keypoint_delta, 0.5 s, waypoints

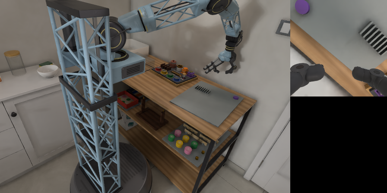R 606 562 1213, 0 100 2, -100 0 5, 44, tips 0 -35 158, 30 124 157, 0 32 160, -30 125 157. Base. Camera 1499, 3 55 83, 100 -5 0

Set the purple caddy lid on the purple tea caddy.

R587556404505500497496500498t500500499i500500500m500500500r500500500 B500500500
